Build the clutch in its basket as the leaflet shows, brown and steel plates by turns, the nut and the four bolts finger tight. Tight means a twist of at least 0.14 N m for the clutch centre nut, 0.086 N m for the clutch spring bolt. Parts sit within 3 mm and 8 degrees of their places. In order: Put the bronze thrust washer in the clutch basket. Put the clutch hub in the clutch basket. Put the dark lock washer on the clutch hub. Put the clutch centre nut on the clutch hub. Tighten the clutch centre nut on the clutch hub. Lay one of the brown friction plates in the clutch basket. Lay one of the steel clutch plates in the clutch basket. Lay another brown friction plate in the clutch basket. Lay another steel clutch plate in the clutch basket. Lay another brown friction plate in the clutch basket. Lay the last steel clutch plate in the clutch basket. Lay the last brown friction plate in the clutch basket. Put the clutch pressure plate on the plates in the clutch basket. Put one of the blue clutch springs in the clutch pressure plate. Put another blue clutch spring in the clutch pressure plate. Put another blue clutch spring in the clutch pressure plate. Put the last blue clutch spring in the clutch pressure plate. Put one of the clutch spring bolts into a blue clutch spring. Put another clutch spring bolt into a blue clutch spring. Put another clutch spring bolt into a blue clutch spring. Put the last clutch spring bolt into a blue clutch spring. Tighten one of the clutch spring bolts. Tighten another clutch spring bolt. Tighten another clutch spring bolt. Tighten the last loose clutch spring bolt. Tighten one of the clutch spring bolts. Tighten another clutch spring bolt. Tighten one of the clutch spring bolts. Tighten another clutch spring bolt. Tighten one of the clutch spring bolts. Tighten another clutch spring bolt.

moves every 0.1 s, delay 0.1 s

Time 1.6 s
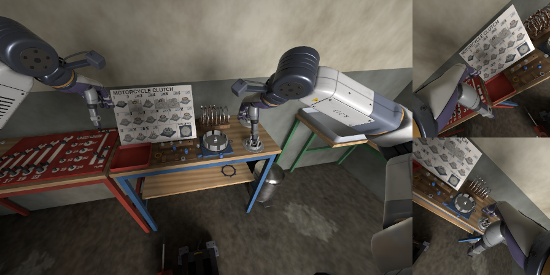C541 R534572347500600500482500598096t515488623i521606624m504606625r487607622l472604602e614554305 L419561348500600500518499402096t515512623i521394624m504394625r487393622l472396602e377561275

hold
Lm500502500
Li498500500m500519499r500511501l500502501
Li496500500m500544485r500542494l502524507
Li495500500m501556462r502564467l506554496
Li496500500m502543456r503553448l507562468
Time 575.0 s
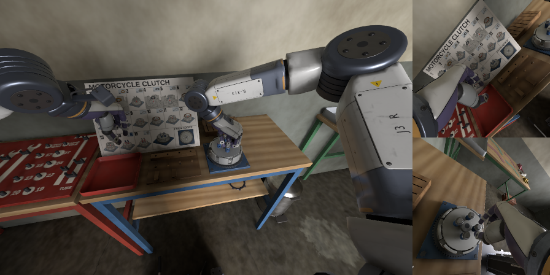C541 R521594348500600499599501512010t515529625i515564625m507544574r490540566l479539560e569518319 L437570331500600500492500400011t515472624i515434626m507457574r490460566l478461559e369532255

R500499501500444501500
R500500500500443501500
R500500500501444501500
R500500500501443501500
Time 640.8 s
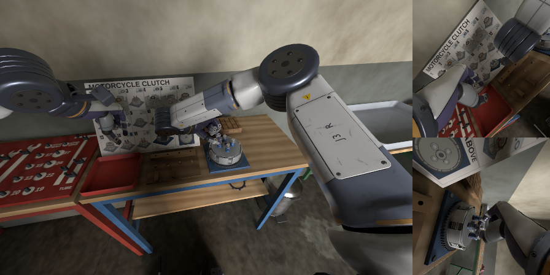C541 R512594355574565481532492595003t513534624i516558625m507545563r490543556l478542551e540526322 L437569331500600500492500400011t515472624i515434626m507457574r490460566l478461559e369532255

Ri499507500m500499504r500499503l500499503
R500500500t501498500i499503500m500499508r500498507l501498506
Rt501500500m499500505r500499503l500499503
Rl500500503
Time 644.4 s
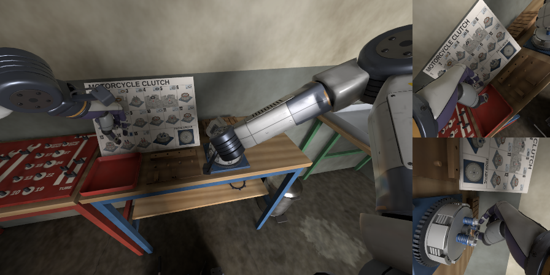C541 R518594361551564557430492571009t515529624i515565625m506543574r490540566l479539560e580518316 L437569331500600500492500400011t515472624i515434626m507457574r490460566l478461559e369532255

R501500500t500504500i500497500
R501499500500499500500
Rt500504500i500497500
Rt500499500i500496500
hold
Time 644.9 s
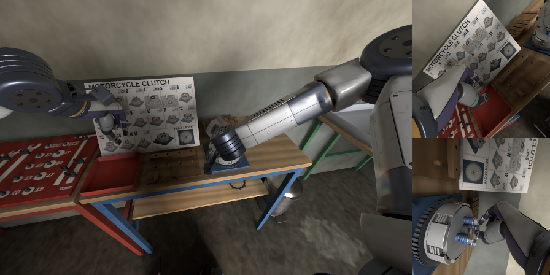C541 R518594361550564558429492570005t515532624i515562625m506543574r490540566l479539560e581518316 L437569331500600500492500400011t515472624i515434626m507457574r490460566l478461559e369532256

Ri500496500
Ri500496500
R500501500500502500500i500496500
R499501501500509500500t501507498i501494498l500500499
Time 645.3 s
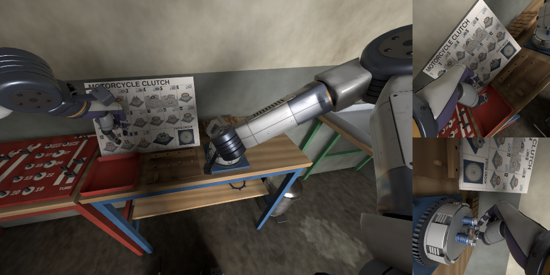C541 R518594361551564557430492571005t515531624i516558626m506543574r490540566l479539560e581518316 L437569331500600500492500400011t515472624i515434626m507457574r490460566l478461559e369532256

R499501502500516499500t502521493i503481492m500500497r500501498l500500498
R499501502500519499500t504532486i506470484r500500497l500500497
R499500502500519500500t505532485i507469482m500500497l501500497
R499500501500512500500t505532485i507468482m500500497r500500497
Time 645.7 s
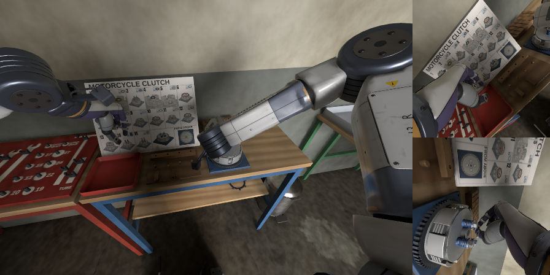C541 R518594362562564545447492584000t514535623i516556625m507544572r490540564l479539558e573519319 L437569331500600500492500400011t515472624i515434626m507457574r490460566l478461559e369532255

R499500500500505500500m500500497r500500497l501501497
Rm500500497
Rm500500497r500500497l500500498
Rm500500497l500500498
Rm500500497r499501497l500500498
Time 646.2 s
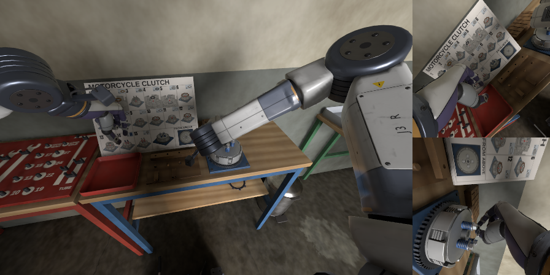C541 R518594362565564540454492588000t514535623i516556625m507544568r491540560l479540554e568519320 L437569331500600500492500400011t515472624i515434626m507457574r490460566l478461559e369532255

hold
Rt506531485m500500497l500501499
hold
R500500500500504500500m500501498r500501499l500501499
R499500501500512500500
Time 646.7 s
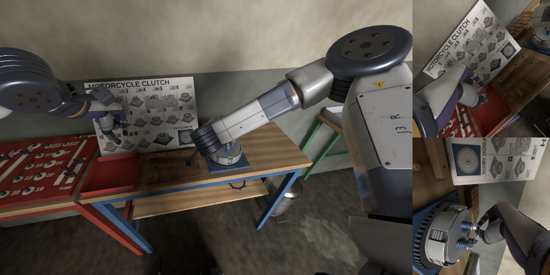C541 R518594362565564540454492588000t514536623i516556625m507544563r490541557l479540552e567520320 L437569331500600500492500400011t515472624i515434626m507457574r490460566l478461559e369532255

R499500502500518500500
R499500503499521500500r500501499l500501499
R499500502500516500500
R499500501500508500500
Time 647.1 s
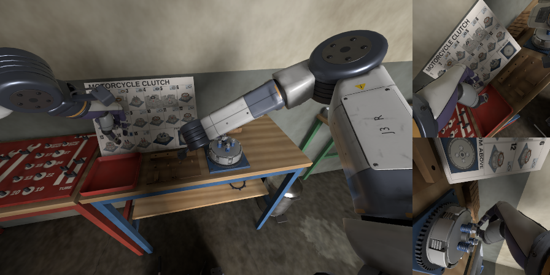C541 R518594362572564525474492596000t514536623i516556625m507545563r490542557l478541551e561522322 L437569331500600500492500400011t515472624i515434626m507457574r490460566l478461559e369532255

hold
hold
hold
hold
R500500501500509500500
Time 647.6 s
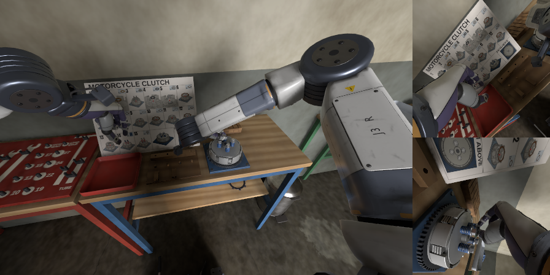C541 R518594362574564520481492598000t514535623i516556625m507545563r490542556l478542551e559522322 L437569331500600500492500400011t515472624i515434626m507457574r490460566l478461559e369532255

R500500502500517500500
R499501503500520499500
R500501502500519499500
R500500501500513500500
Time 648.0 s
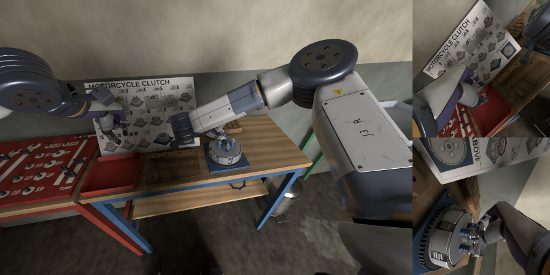C541 R518594362577564503503492600000t514535623i516556625m507545563r490542556l478542551e552526324 L437569331500600500492500400011t515472624i515434626m507457574r490460566l478461559e369532255

Rt507532484i506470483r500501500
hold
hold
hold
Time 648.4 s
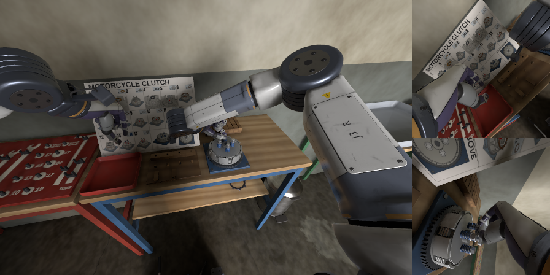C541 R518594362577564497511492599000t514536623i517556625m507545563r490543556l478542551e551527324 L437569331500600500492500400011t515472624i515434626m507457574r490460566l478461559e369532255

R500501501500508500500
R500501502500515500500
R500501502499512500500
hold
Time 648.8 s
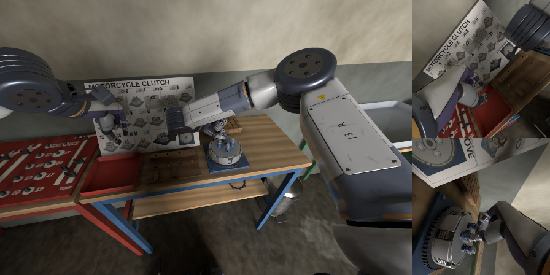C541 R518594363576564489521492597000t514535623i517556625m507545563r490543556l478542551e548528325 L437569331500600500492500400011t515472624i515434626m507457574r490460566l478461559e369532256

R500500500500501500500
hold
hold
R500501501500508500500t508532484i506470483
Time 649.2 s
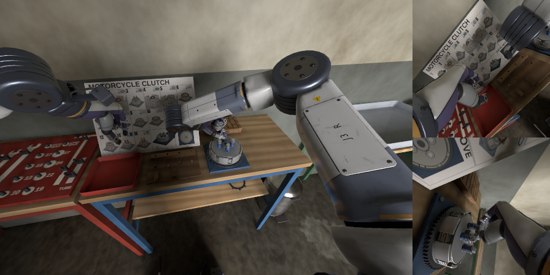C541 R518594363576564486525492597000t514535623i517556625m507545563r490543556l478542551e547529325 L437569331500600500492500400011t515472624i515434626m507457574r490460566l478461559e369532255

R500500502500515500500
R500500501499513500500
Re495500499
hold
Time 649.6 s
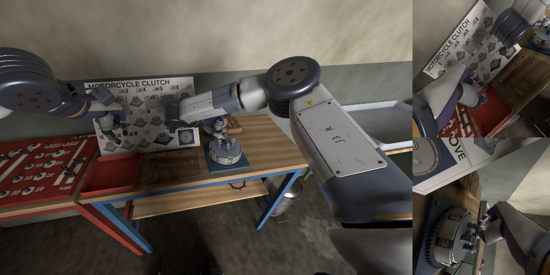C541 R518594362573564475539492592000t514535623i516556625m507545563r490543556l478542551e545531325 L437569331500600500492500400011t515472624i515434626m507457574r490460566l478461559e369532255

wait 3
Rt505518494i503484494
Rt501500500i500499500
Rt500498500i500502500
R500501500t500496500i499504500
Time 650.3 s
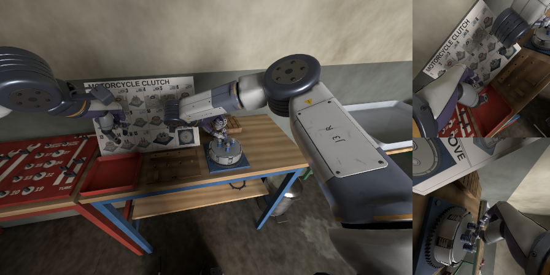C541 R518594363573564475539492592002t514534624i517558625m507545563r490543556l478542551e544530325 L437569331500600500492500400011t515472624i515434626m507457574r490460566l478461559e369532255

Rt500496499i499503499
Rt500497500
Ri500502500
Ri500502500m500499503r500499502l500499502
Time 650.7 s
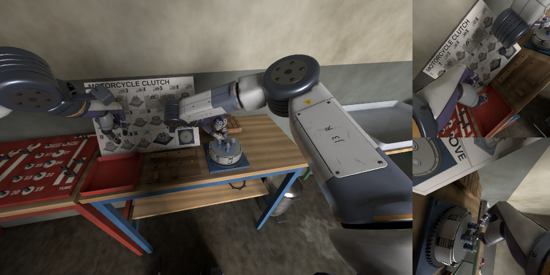C541 R518594363573564474539492592008t514530623i516561624m507545563r490543556l478542551e544531325 L437569331500600500492500400011t515472624i515434626m507457574r490460566l478461559e369532255

Ri500502501m500499505r500497503l500499503
Rt501500500r500497503
Rm500500504r500499503l500500502
hold
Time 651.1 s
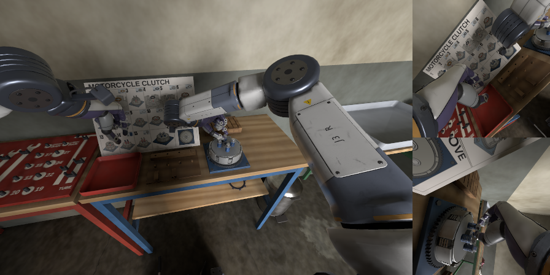C541 R518594363573564474539492592009t514529624i516563625m507544567r490540559l478541553e544531325 L437569331500600500492500400011t515472624i515434626m507457574r490460566l478461559e369532255

Rl501500501
Rr500501501
hold
Rr500500501l500499501
hold
R500499500t500500501m500500502r500500502l500499502
R500497500i499501500m499499503r500500502l501499503
R500494499500499500500m499499503
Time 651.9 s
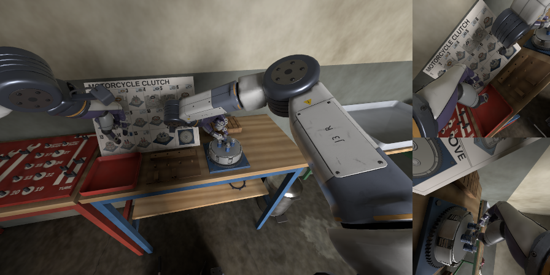C541 R518594363573564474539492592009t515529624i516563625m507544569r490541562l478540556e544531325 L437569331500600500492500400011t515472624i515434626m507457574r490460566l478461559e369532255

R500492498500492500500m500500502r500500502l500500502
R499492498500483500500m500500502r500500502l500500502
R500493497500476500500m500501502
R500494496500473500500r500499502
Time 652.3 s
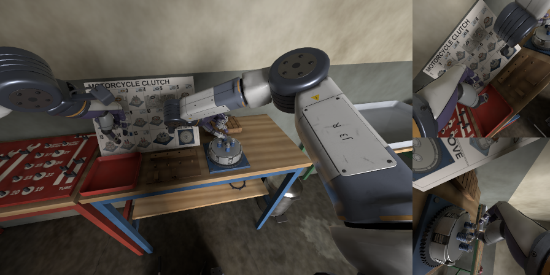C541 R518591362575564483528492596009t515529625i515565626m506543573r490541564l479539559e547527324 L437569331500600500492500400011t515472624i515434626m507457574r490460566l478461559e369532255

R500496495500470500500
R501498494500471500500
R502500487500481500500
R503501479500491501500
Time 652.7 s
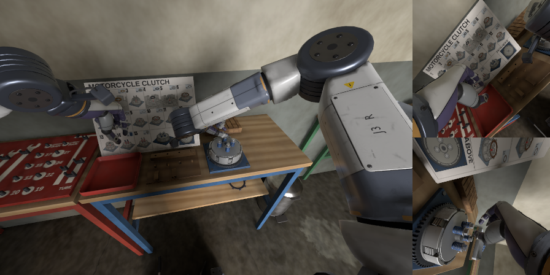C541 R518589362576564515487492599009t515529625i515565626m506544574r491540566l479539560e557519321 L437569331500600500492500400011t515472624i515434626m507457574r490460566l478461559e369532255

R503503471500496501500
R504506468500498500500
R503508477
R501509491
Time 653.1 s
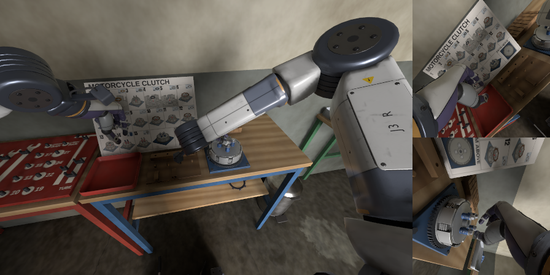C541 R519591351573564523477492597009t515529625i515565626m506544574r491540566l479539560e560517320 L437569331500600500492500400011t515472624i515434626m507457574r490460566l478461559e369532255

R500509499499500500500
R500507500
R500503500
hold
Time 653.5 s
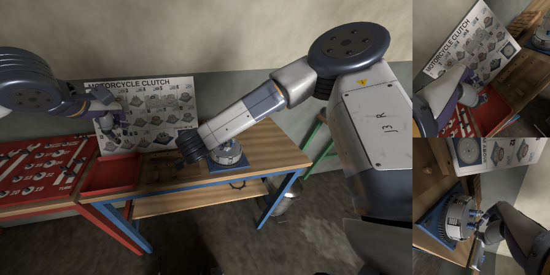C541 R520594349573564523477492597009t515529625i515565626m506544574r491540566l479539560e559519320 L437569331500600500492500400011t515472624i515434626m507457574r490460566l478461559e369532255

hold
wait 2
Rt501506500i501494500
hold
Ri501494500
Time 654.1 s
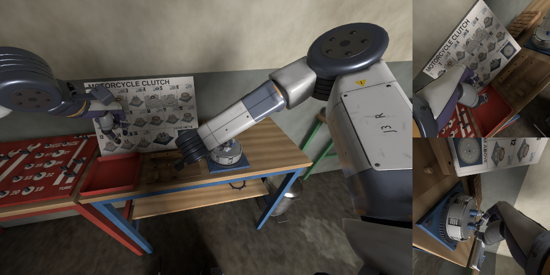C541 R520594349573564523477492597008t515530625i515564626m506544574r491540566l479539560e559519321 L437569331500600500492500400011t515472624i515434626m507457574r490460566l478461559e369532255

Rt500500499i500494500
Rt501509497i501492497r500500499
Rm500500498r500501498l500500499
Rt501511498i501492497l500500498
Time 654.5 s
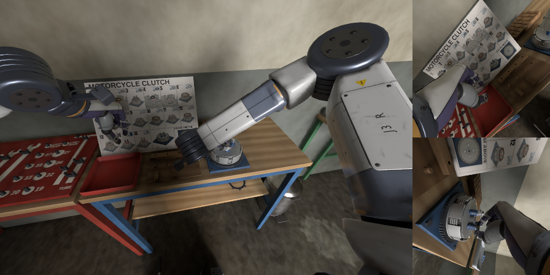C541 R520594349573564523477492597002t514533624i516557626m506544574r491540566l479539560e559519321 L437569331500600500492500400011t515472624i515434626m507457574r490460566l478461559e369532255

R499500500500501500500t502511498i501492498m500500497r500500498
R499500501500508500500t502511497i502490497m500500497r499500498l500501498
R499501503500516500500t502512496i502489496r499500497l500501498
R499501504500520500500t502513496i502487495m500500497l501501498
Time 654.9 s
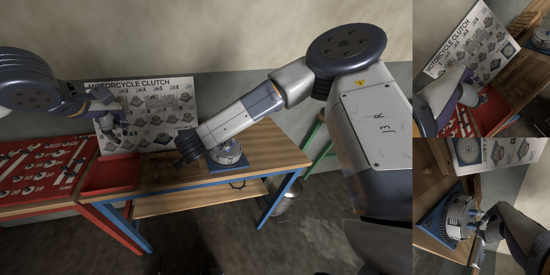C541 R519594349574564519481492598001t514535624i516558626m506544571r490540564l478539558e558519321 L437569331500600500492500400011t515472624i515434626m507457574r490460566l478461559e369532256

R499501503500519500500t503515495i502487495m500500497r500501497l501501498
R500501501500512500500t504517495i502487495m500500497l500500498
Rt505518494i503486494r500501498l500500498
Rt505518494i503484494
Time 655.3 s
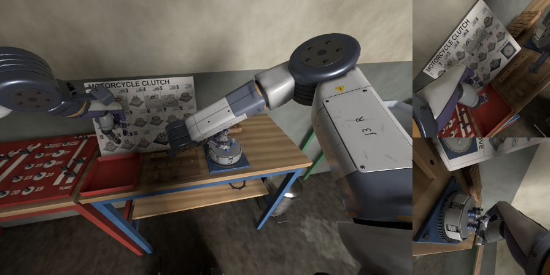C541 R520594349577564501506492600000t513535624i516557625m506544568r490541560l479541555e553522322 L437569331500600500492500400011t515472624i515434626m507457574r490460566l478461559e369532255

Rt505519493i503483493
Rt505520493i503482493
Rt505521492i503481492
Rt505522492i503479492
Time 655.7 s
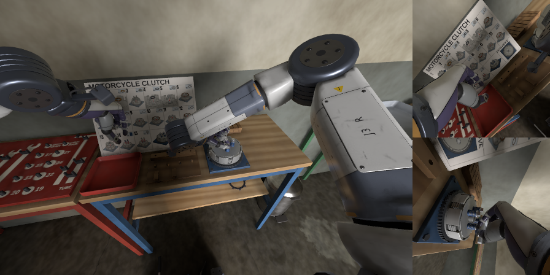C541 R520594349577564501506492599000t514536624i518557625m506544567r490542559l478540554e553522323 L437569331500600500492500400011t515472624i515434626m507457574r490460566l478461559e369532256

R499502501t504523491i501478490
hold
R500501501500505500500t506525490i504477489m500500499r500500499
R499502502499512500500t505527489i502476488e486498499
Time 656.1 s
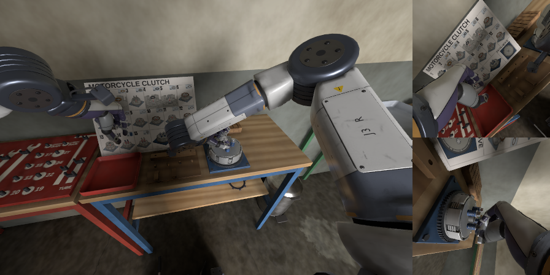C541 R520594349577564501506492599000t515536624i519556626m506544567r490542559l478540554e553522323 L437569331500600500492500400011t515472624i515434626m507457574r490460566l478461559e369532256

R499502503499518500500e481497498
R500501503500520500500t506528487i504474487m500500499r500501499l500501499
R500501502500516500500t507530487
Rt507531486i505473486r500501499
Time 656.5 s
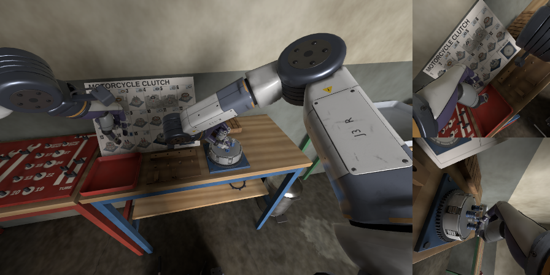C541 R520594349574564481532492595000t514536624i517556625m506544566r490542558l478541553e547524323 L437569331500600500492500400011t515472624i515434626m507457574r490460566l478461559e369532256

hold
Rt508533485i506471485m500501499r500500499l501500499
Rt508533484i506470484
Rt508534483i506469483m500501498
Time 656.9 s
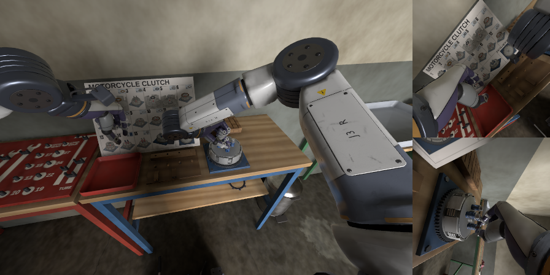C541 R519594349574564478535492593000t514536624i516556625m506545565r490542557l479541552e546524323 L437569331500600500492500400011t515472624i515434626m507457574r490460566l478461559e369532256

Rt509535482i507468482r500501499
hold
hold
R500501502500509500500e493500499
R501501503500517500500e486499498
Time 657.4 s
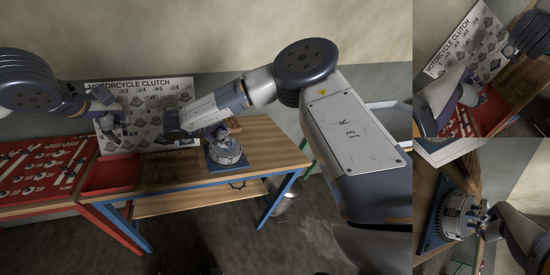C541 R519594349574564478535492593000t514536624i516556625m506545563r490543557l479541552e546524323 L437569331500600500492500400011t515472624i515434626m507457574r490460566l478461559e369532256

R501501503500520500500t509536482m500500499r500500499l500501499e483498497
R501501503500519500500e484498496
R500501502500512500500
R500501501500505500500
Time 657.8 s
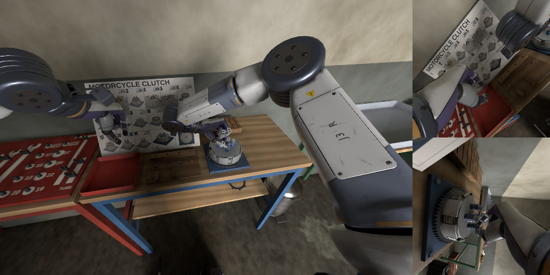C541 R520594349566564460557492582000t514536624i516556625m506545563r490543556l478542551e540523321 L437569331500600500492500400011t515472624i515434626m507457574r490460566l478461559e369532256

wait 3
Rt505519493i503482493
Rt500499500i500499500
Rt500498500i500502500
Rt501496500i500504500
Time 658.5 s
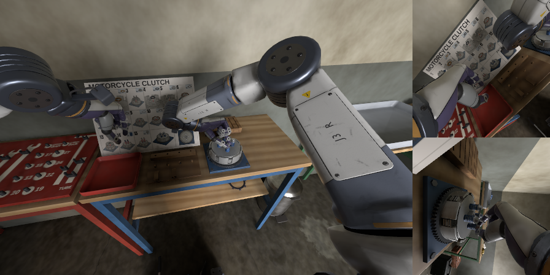C541 R520594350564564457561492579002t513535625i516557626m506545563r490543556l478542551e539523321 L437569331500600500492500400011t515472624i515434626m507457574r490460566l478461559e369532256

Rt501493499i499507499m500500502r500499502l500499501
R500500500t502494500i499508500m500498506r500497503l501497503
Ri499507500m500499505r500498506l500499504
Rt501500500i500501500m500499507r500499504l500499503
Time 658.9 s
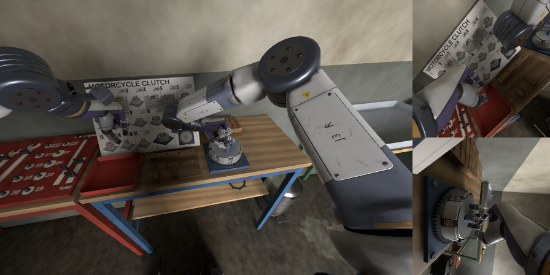C541 R520594349564564457561492579010t514529624i515563625m506545565r490542558l478541552e539523321 L437569331500600500492500400011t515472624i515434626m507457574r490460566l478461559e369532255

Rm500501504r500500503l500499506
Rm500501504r500500502
Rm500500502r500500502
Rm500500502r500500502
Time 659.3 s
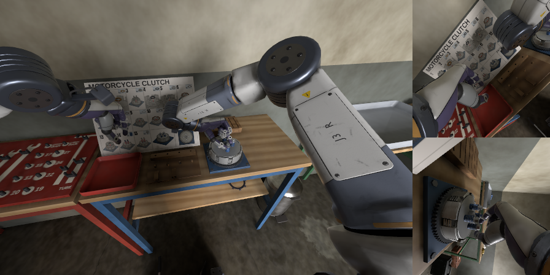C541 R520594349564564457561492579011t515529624i515565625m507545571r490540563l478539559e539523321 L437569331500600500492500400011t515472624i515434626m507457574r490460566l478461559e369532255

Rr500500502
Rm500500502r500500502
Rr500500502
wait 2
R499500498500486500500
